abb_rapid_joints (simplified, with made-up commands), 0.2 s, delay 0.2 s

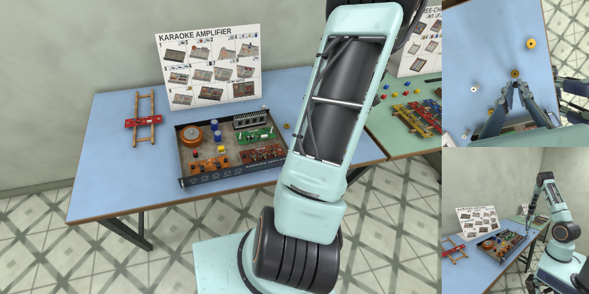R joints 26 37 -25 102 21 45 29, 384 -352 61, 0 -1 -100, -100 1 0, 13. Torso joints 318. Base. Camera -9 120 644, 58 -12 -81, -21 -98 0
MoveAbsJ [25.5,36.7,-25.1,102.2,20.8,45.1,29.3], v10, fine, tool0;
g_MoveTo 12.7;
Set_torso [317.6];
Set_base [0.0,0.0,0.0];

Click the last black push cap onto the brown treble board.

MoveAbsJ [13.4,27.3,-26.6,116.3,18.3,40.4,38.8], v300, fine, tool0;
g_MoveTo 0.1;
